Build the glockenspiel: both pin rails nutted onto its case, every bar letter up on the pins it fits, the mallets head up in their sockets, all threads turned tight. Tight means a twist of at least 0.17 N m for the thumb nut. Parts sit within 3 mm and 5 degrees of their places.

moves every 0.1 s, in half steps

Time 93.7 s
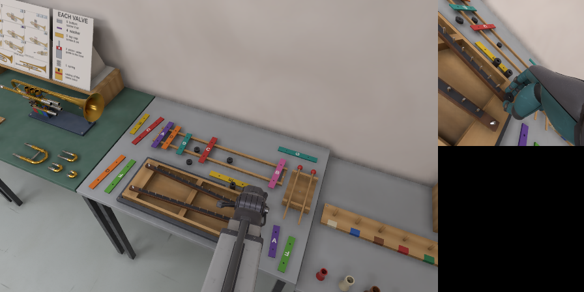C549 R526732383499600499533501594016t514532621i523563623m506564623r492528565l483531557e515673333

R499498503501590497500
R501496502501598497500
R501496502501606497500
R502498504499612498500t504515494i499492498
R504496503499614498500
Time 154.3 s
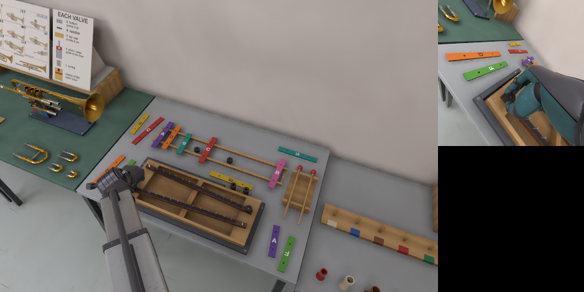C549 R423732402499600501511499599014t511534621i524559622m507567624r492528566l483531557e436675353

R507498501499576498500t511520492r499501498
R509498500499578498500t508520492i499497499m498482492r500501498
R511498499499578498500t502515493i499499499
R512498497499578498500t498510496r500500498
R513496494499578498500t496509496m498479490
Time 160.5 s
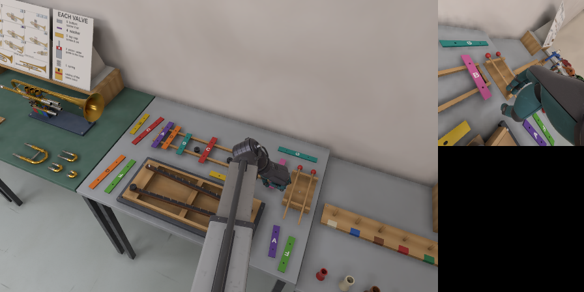C549 R550727403500600500600500502030t515525622i524570623m506571623r491531578l482532570e518672375

hold
hold
hold
B500501500
B498504500
B497510500
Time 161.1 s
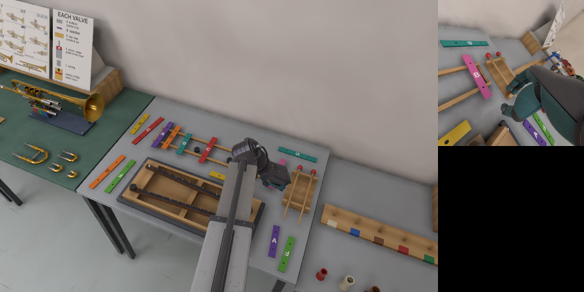C549 R549727404500600500600500502030t515525622i524570623m506571623r491531578l482532570e517672375

B495516500
B493522500
B491526501
B490531501
B489536500
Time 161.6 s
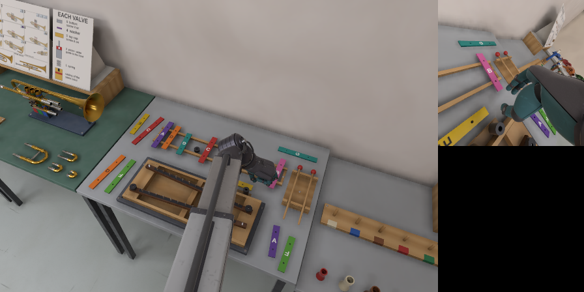C549 R537727409500600500600500502030t515525622i524570623m506571623r491531578l482532570e506672381

B487541500
B486544501
B484548501
B483551500
R500500500 B483553500
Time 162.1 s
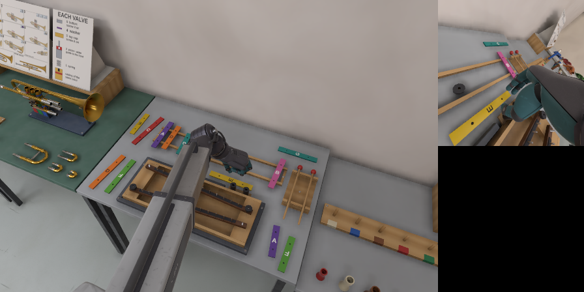C549 R515727420500600500600500502030t515525622i524570623m506571623r491531578l482532570e483672391

B482556501
B482556501
B482557501
B481558501
B481557500
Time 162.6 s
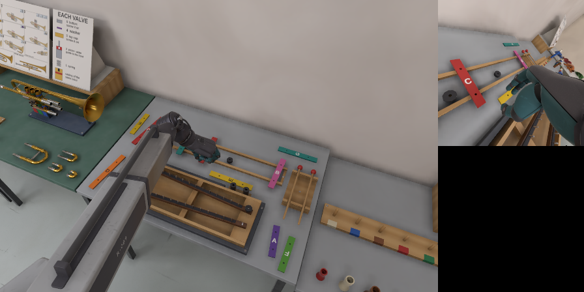C549 R486727433500600500600500503030t515525622i524570623m506571623r491531578l482532570e454672404

B482556500
B483554501
B483553501
B484551500
B485546500
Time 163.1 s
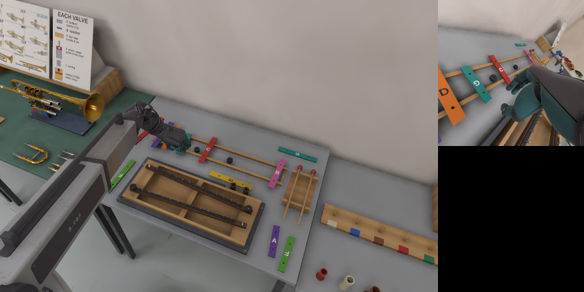C549 R459727445500600500600500503030t515525622i524570623m506571623r491531578l482532570e428672417

B486543501
B487539501
B489535500
B491529500
B492525501
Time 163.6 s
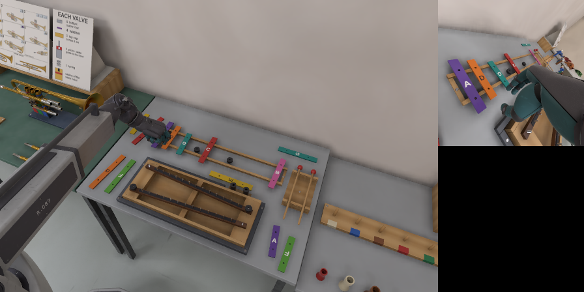C549 R441727453500600500600500503030t515525622i524570623m506571623r491531578l482532570e409672425

B493520501
B495514500
B497508500
hold
hold
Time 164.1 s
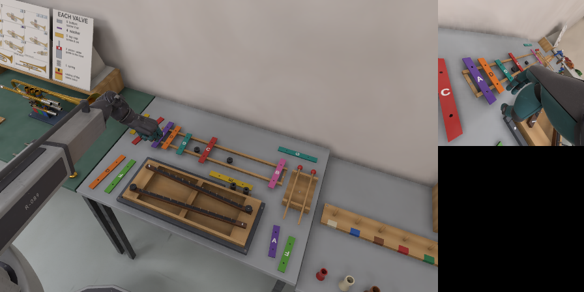C549 R433727457500600500600500503030t515525622i524570623m506571623r491531578l482532570e402672428

R543504502500502500500
R583510502
R604516503500504500500
R604522503500506500500
R601524502500506500500
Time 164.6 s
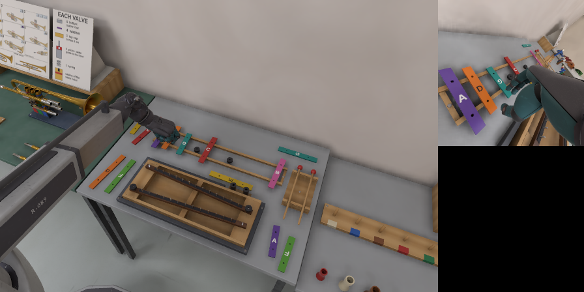C549 R452730457500600500600500500030t515525622i524570623m506571623r491531578l482532570e418674430

R603524502500506500500
R601518502500506500500
R595512503500506500500
R560506500
hold
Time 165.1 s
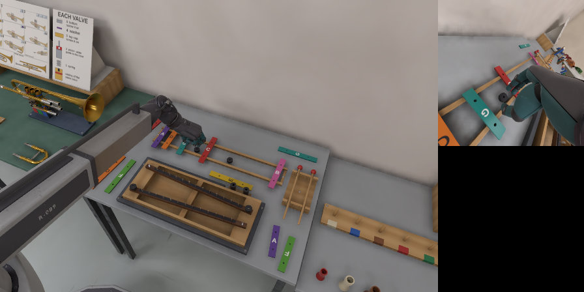C549 R475734458499600500600501495031t515525622i524570623m506571623r491531578l482532570e439678433

R504500498
hold
hold
hold
R508512498502500499500
R516524497
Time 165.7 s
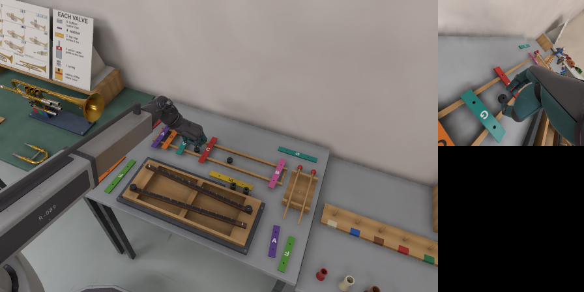C549 R476735458500600500600500495031t515525622i524570623m506571623r491531578l482532570e439679433

R516530497502502499500
R508530498
R504528498
R502522499
hold
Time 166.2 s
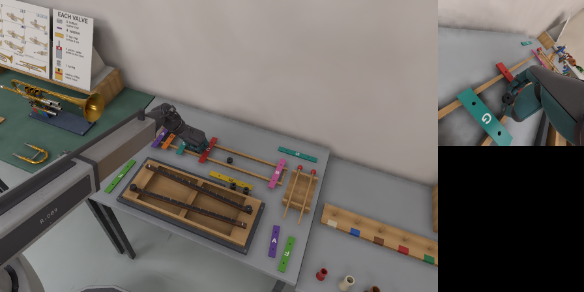C549 R478742457500600501600500494030t515525622i524570623m506570623r491531578l482532570e441686433

hold
R502500499
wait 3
Rt500505500i500498500m500497500
Rt500506500i500496500m500496500
Rt500506500m500496500
Rt500505500i500496500m500496500
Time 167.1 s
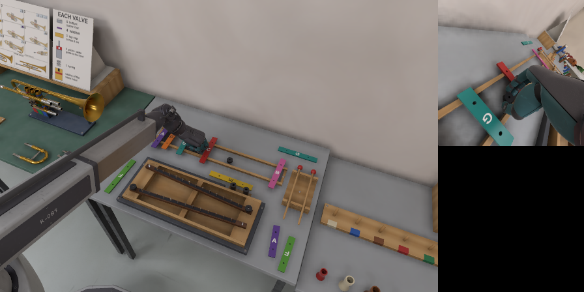C549 R478743457500600501600500494023t515529622i524568623m506567623r491531578l482532570e441686433

Rt500505500i500496500m500496500
Rt499500500i500496500m500501500
Rt500502499i500499500m500499500
Rt501510496i499497499m500495498r500500498l501500499
Rt502516494i499494498m500492497r500499496l501499496
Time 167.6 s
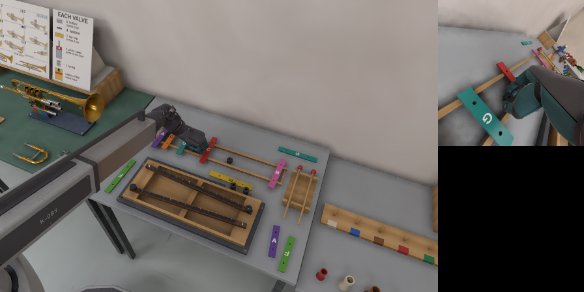C549 R478743457500600501600500494020t515531622i524565623m506566623r491531578l482532570e441686433

Rt501514495l502499496
Rt501512496r500499496l502499496
Rt501513496r500499496l502500496
Rr500499496l501499496
Rr500499496l501499496
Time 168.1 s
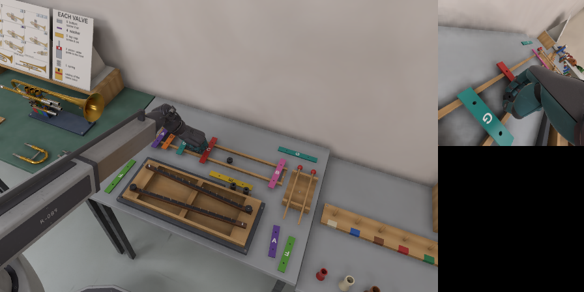C549 R478743457500600501600500494017t515533622i524564622m506566623r492530573l484531563e441686433

Rt501514495i499494499r500499496l500499497
Rm500492497r500499496l500500498
Ri499493499r500499496l500500498
R502492499t502515494r500499496l500501498
R502482499i499493498r500500496
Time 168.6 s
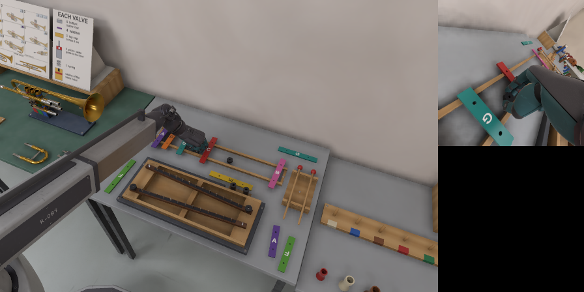C549 R478742457500600501600500494017t515533622i524564623m507566623r492528568l484530558e441686433

R507466488500496500500m499491497l500501499
R518452467500490500500t501516494i499492498r500500497
R528444447500480500500
R536440432500470500500r500501497
R539450424501454502500t502517494m500490496
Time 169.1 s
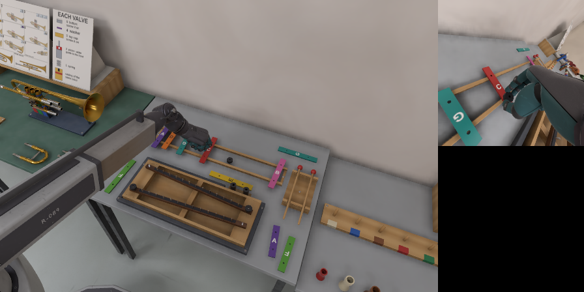C549 R483730448500600501600499508016t515533622i524564623m506566623r492528565l483531556e444675420

R541468420501434502500
R541486423500420500500
R538494426500416500500
R535496430500418500500
R538496431500416500500
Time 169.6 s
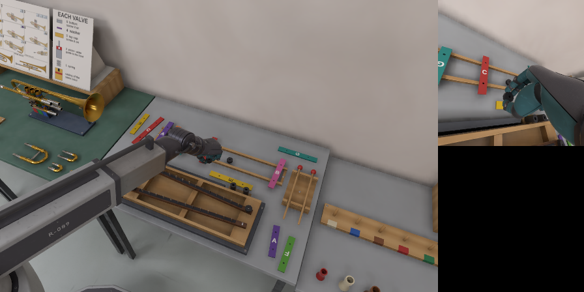C549 R491726430500600500577500564016t515533622i524564623m506565623r492529564l483531556e459670388

R538498431501416502500
R540498430501412502500
R539496428501408502500
R541496425501404502500
R541496425500404504500
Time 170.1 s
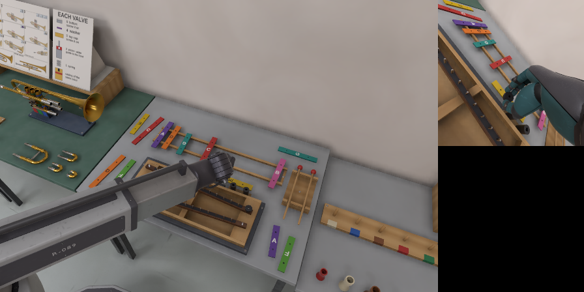C549 R502724409501600500501500600016t515533622i524564623m506565623r492529564l483531556e485669367

R541496423499402503500
R541496423499402503500
R541498423497404504500
R541498423497404504500i498491498
R541500423496404502500
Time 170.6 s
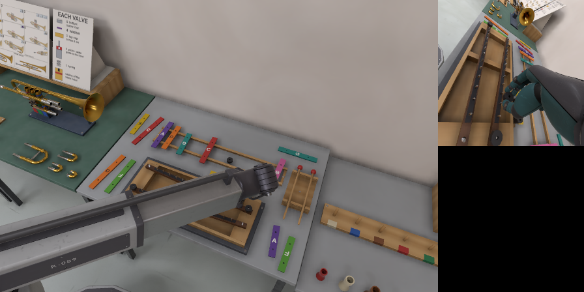C549 R512723389501600502424500565016t515533622i524564623m506565623r492529564l483531556e513669361

R541504420496404502500
R543512415495402503500
R542516417495408503500
R531512445495438503500
R514504478496474502500
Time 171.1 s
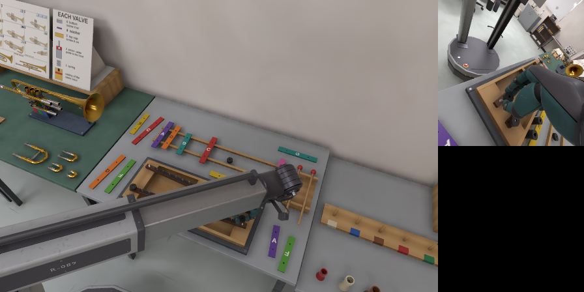C549 R521725370500600502400500497016t515533622i524564623m506565623r492529564l483531556e527671363

hold
hold
hold
hold
hold
R498502501
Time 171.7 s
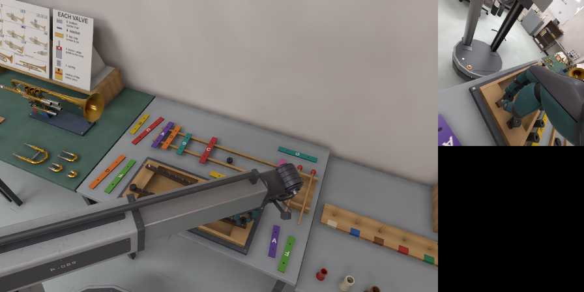C549 R522726369500600501400500491016t515533622i524564623m506565623r492529564l483531556e527672364

hold
hold
hold
R501506502
R502514504
R502516504
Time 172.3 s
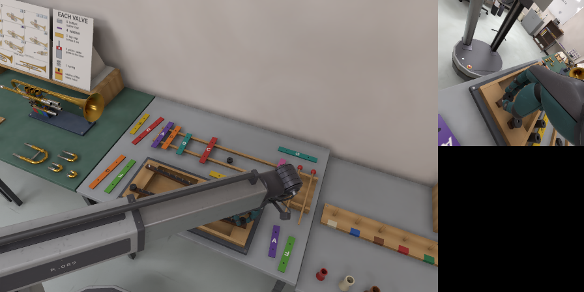C549 R522727369500600501400500491016t515533622i524564623m506565623r492529564l483531556e527673364

R501512502
R500514500
R500514500
R500510500
hold
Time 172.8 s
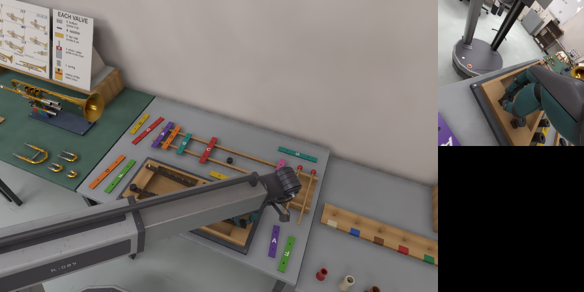C549 R522730369500600500400500491016t515533622i524564623m506565622r492529564l483531556e528676364

hold
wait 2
R500502500499546498500
R499502498499592498500
R499502498500616500500
R497502499502618499500t504517494m500492497
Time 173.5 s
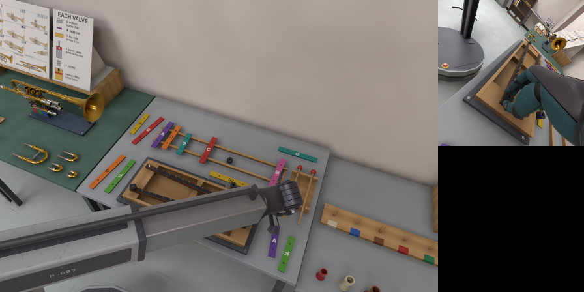C549 R522731369501600500405501533016t515533622i524563623m506565622r492529564l483531556e526676352

R497502499502616499500
R498502501502616499500
R498502501502618499500
R496502502501618497500
R496502502501620497500
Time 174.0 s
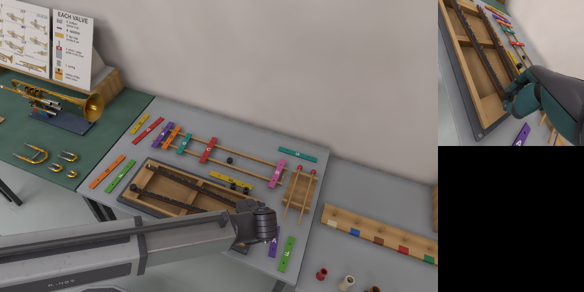C549 R521731369500600499481501598016t515532622i524563623m506565622r492529564l483531556e505675334

R498500501501618497500
R498500501501612497500
R499502503500606496500
R499500503500600496500
R499500503501592497500
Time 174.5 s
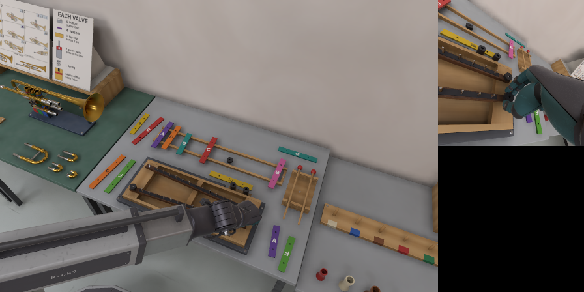C549 R521731369500600500578500563016t515533622i524564623m506565622r492529564l483531556e480674339

R500500504499588498500
R500500504499590498500
R500500504499596498500
R502500504497602499500
R504500503497610499500
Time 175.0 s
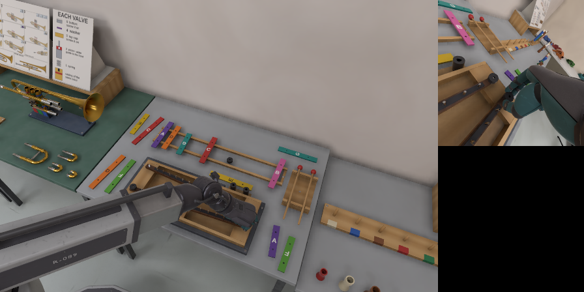C549 R521731369499600501599501483016t515533622i524564623m506566623r492529564l483531556e474674357

R504500503496616497500
R504500503497618499500
R505500502497618499500
R505500502498618501500
R504500500498618501500
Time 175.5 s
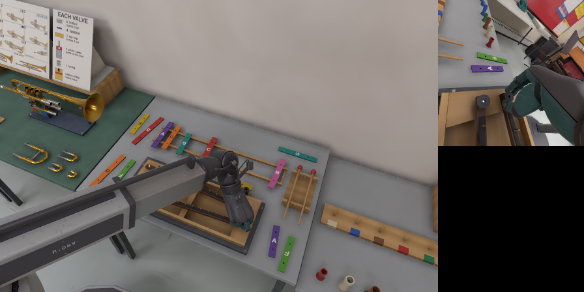C549 R521731370501600500535500407016t516533622i524564623m506565622r492529564l483531556e489675379

R504500500498618501500
R504500498498618501500
R504500498501618502500
R504500498501588502500
R502500499499544503500
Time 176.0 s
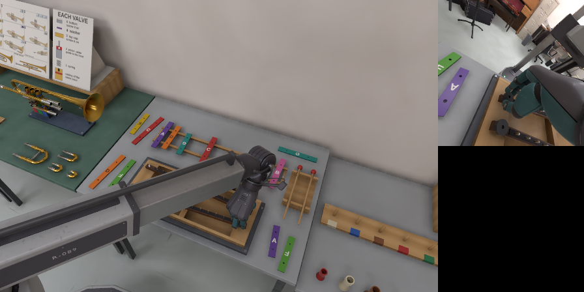C549 R522731370501600500442501419016t516533622i524564623m506565622r492529564l483531556e514676381

hold
R502500499
hold
hold
Rt502512496i499493498m500494498r500500499
R500500500502498499500t501503499i500498500m500498500r500500499
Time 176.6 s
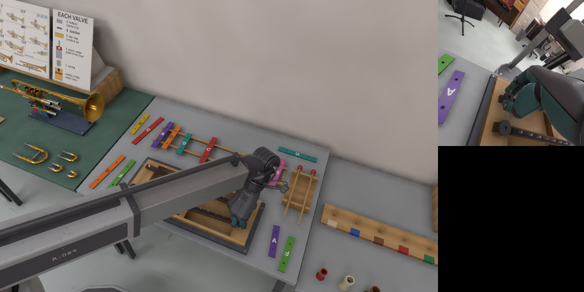C549 R522731370500600500438500422017t516533622i524564623m506565623r492529564l483531556e516676381

R500496500502486499500t500499500i500501500m500501500r499500500l499500500
R500494500500466500500r499500500l499500500
R500492500500430500500i500501500m500501500r500500499l501500500
R500490500500398500500t500500499i500501500m500501500r501500500l501500500
R498492501500382500500t500497500i500504500m500503500
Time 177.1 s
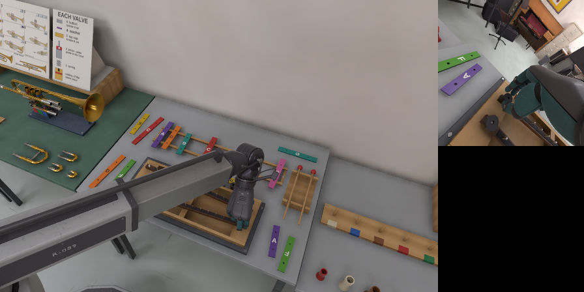C549 R522729369500600501479501402021t516530622i524566623m506567623r492529564l483531556e505674383

R496496502499376498500i500503500
R498498501499376498500t500496500r499500503l500500502
R498500501499376498500t499497500m500499500l500500508
R498500501499378498500m500499500r499501509l500499508
R498500501502376499500t499500500l500500506
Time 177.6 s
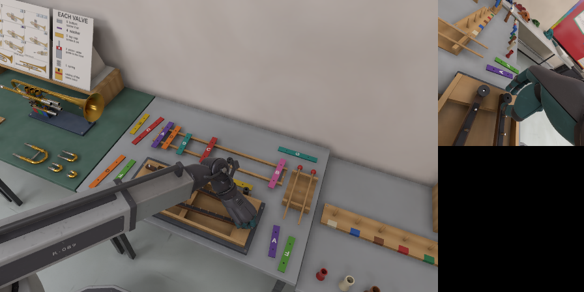C549 R521729370499600499584501446027t515526622i524569623m506569623r492529571l482530563e479673370

R498500501502380499500r500501504
R497500499502382499500r500501503l500501502
R499500498504392498500r500501503l500501502
R501498497504404498500r500501504l500502506
R502498499504408498500
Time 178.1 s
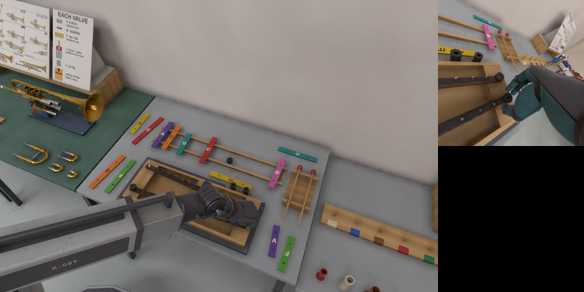C549 R521729370500600499592501539027t515526622i524569623m506569623r492531577l482532568e475672346

R502498499502410499500
R504500498503412501500
R502500499504402503500l500500501
R503500501504390503500
R503500501504382503500
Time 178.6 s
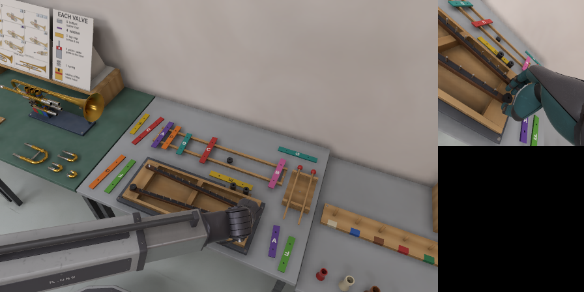C549 R521729369501600499527501596027t515526622i524569623m506569623r492531578l482532570e491673334

R504500500502378504500
R504498500502376504500
R504498500502378504500
R503502501500380504500
R503502501499378503500
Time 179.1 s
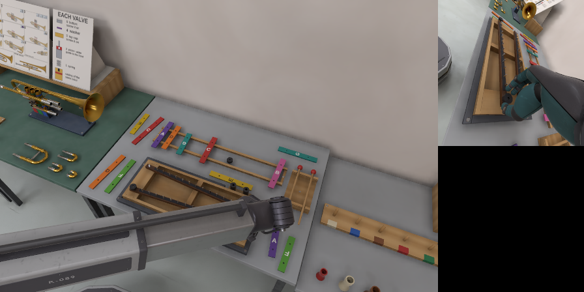C549 R521729369501600500427501568027t515526622i524569623m506569623r492531578l482532570e519674342

R504504503499376503500
R503510501499378503500
R503510501497404504500
R502504504497450504500
hold
